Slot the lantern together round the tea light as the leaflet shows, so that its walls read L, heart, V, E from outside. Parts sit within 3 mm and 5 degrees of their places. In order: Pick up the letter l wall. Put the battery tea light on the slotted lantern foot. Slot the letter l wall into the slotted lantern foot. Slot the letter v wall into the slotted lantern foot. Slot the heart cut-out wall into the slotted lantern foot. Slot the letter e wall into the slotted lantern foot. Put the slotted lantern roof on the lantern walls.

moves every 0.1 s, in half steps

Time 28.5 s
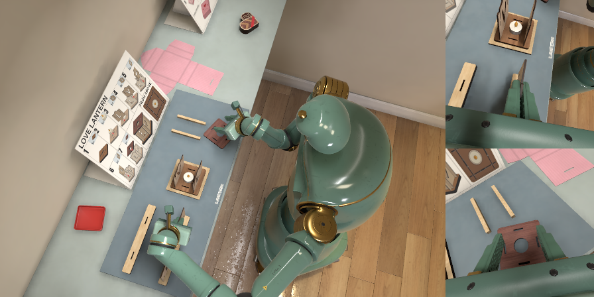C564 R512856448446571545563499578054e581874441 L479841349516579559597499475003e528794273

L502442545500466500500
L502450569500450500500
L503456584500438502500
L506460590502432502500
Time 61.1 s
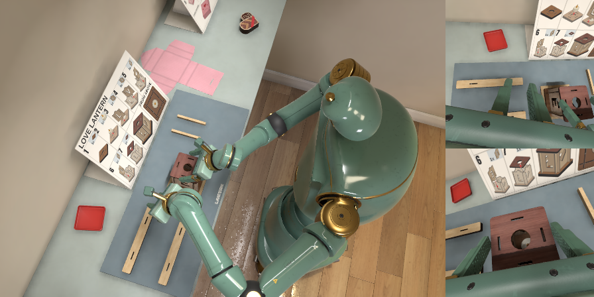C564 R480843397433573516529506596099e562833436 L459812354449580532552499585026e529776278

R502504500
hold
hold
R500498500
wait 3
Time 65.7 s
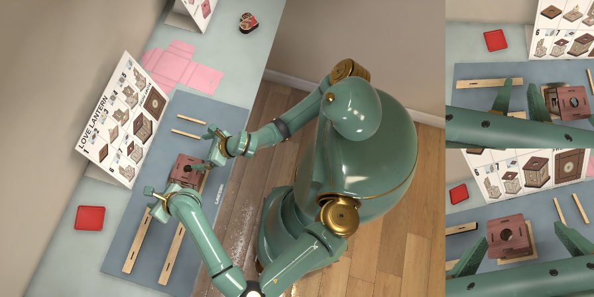C564 R491828404434572521529498596110e566835431 L459812354449580532552499585026e529776278

done
